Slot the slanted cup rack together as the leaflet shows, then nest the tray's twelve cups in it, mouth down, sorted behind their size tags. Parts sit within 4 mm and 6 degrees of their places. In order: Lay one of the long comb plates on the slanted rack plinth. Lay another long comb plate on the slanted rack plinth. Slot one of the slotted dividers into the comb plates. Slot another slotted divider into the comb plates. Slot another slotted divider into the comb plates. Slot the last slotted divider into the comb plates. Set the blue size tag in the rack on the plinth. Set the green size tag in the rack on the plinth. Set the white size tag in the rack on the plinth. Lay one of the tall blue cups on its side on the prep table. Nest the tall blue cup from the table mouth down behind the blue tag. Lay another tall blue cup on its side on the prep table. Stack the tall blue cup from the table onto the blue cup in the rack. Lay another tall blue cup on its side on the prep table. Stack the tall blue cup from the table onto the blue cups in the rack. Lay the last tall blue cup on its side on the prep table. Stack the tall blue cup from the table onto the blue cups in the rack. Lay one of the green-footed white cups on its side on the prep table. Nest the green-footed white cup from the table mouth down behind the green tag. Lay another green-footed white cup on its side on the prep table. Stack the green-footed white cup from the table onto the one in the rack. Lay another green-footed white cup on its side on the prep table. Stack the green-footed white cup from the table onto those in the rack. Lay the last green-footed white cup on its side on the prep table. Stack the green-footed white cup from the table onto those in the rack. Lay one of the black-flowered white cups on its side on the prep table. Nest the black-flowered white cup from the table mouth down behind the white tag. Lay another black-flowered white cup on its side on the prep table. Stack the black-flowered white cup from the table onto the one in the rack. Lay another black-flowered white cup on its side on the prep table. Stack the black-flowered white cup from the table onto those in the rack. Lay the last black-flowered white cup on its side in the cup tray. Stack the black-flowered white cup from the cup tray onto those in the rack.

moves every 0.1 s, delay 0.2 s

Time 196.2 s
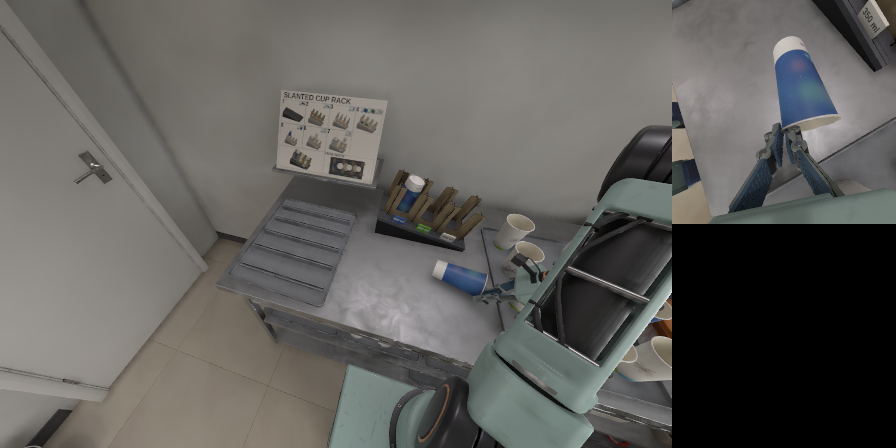C547 R611663328461589525552499585006e587531298 E517547

R500500500500500500540
R500500500500500500540
R500500500500500501540
R500500500500500501540
R500500500500500500540
R500500500500500499540
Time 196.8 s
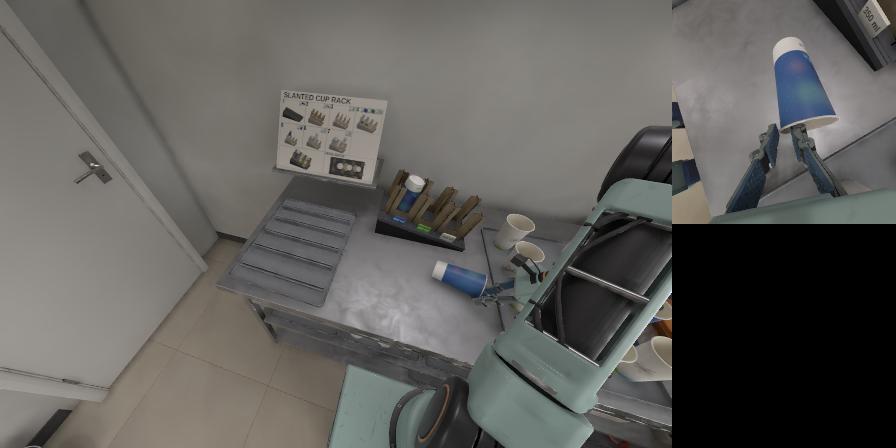C547 R611663328461589525552500585027e587531298 E517547

R500500500500500500534
hold
hold
hold
R501499499499500499500
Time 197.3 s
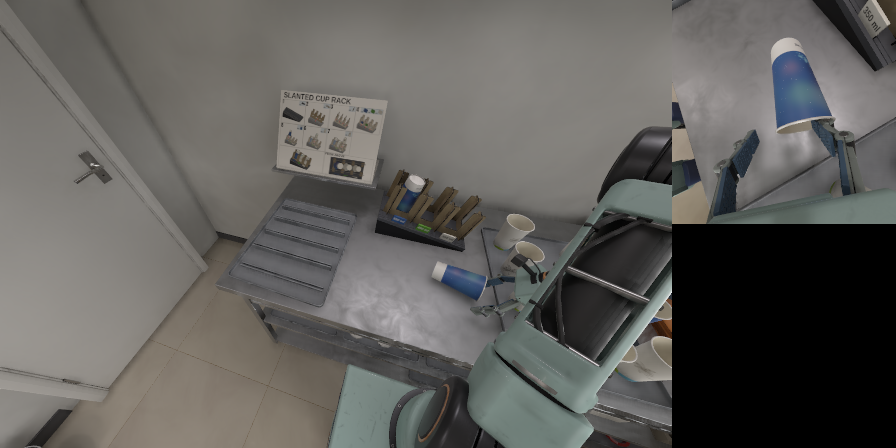C547 R611664328460588525552500585089e587531298 E517547

R506497497498500496500
R511494494495500492500
R515485494491500487500
R517475498488500482500
R511466508488501481500
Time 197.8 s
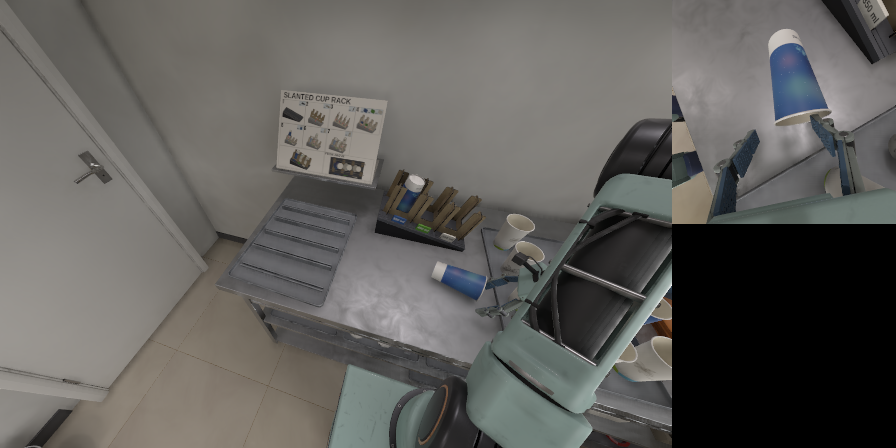C547 R615662326468593520552500585089e584529298 E517547

R502464520488501481500e441483512
R489475529488500482500
R476490534488500482500
R467503533488500481500
R461511531487500480500e424528532
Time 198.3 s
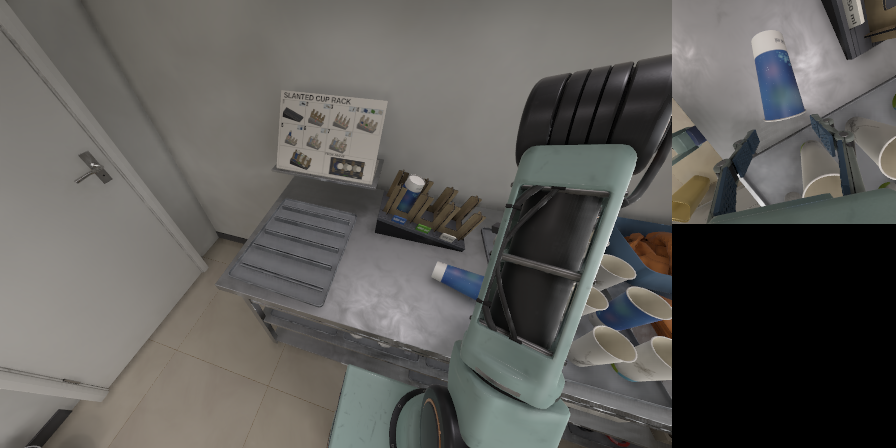C547 R615647334501600499553500585089e558520303 E517547

R458515529486500478500e417544533
R457517529485500476500e415556527
R461519525486500477500e424566521
R469522520487500479500e440571516
R478526514488500481500e458568512
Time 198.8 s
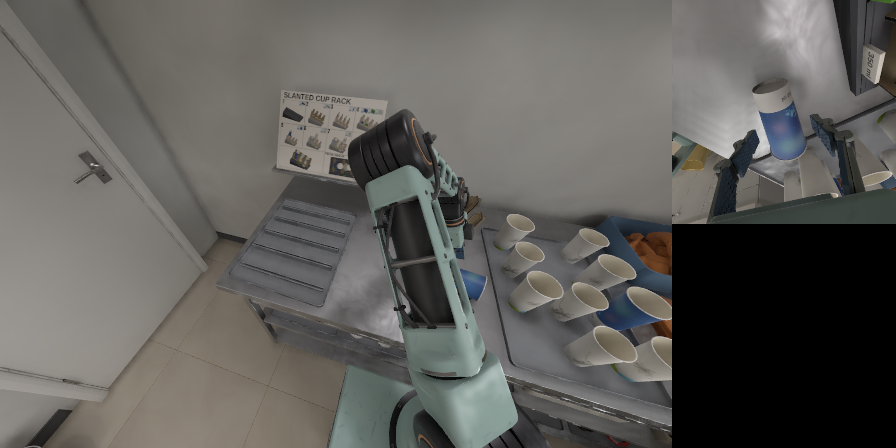C547 R594653350539589475554500584089e518537317 E517547

R486527509490500484500
R493521504493500489500
R497514502496500493500
R499507501
hold
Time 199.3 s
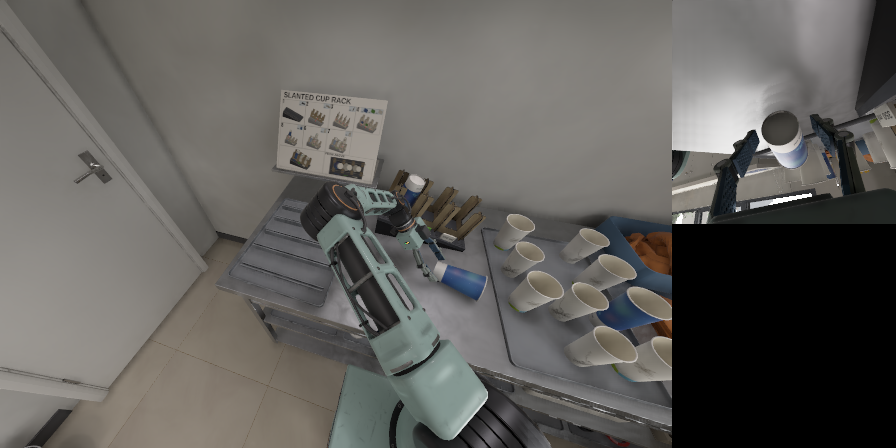C547 R585666356562568460554500584089e497570323 E517547

hold
hold
R500500500500500500462
hold
hold
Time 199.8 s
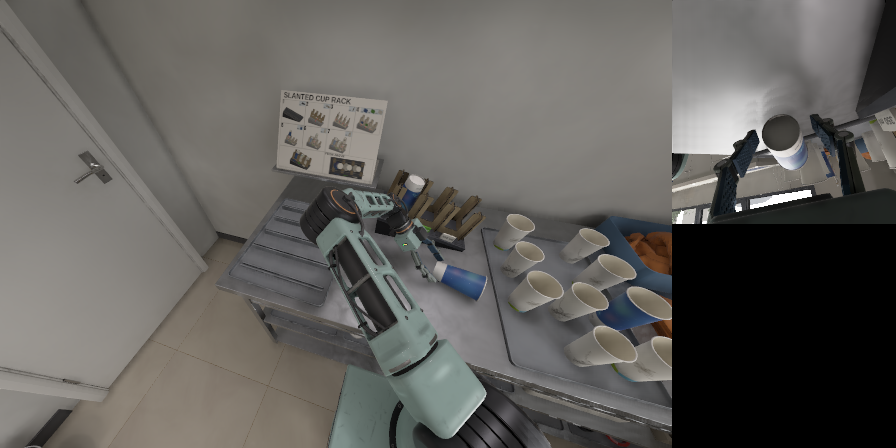C547 R585667356563567460554499584089e496573324 E517547

hold
hold
hold
hold
hold
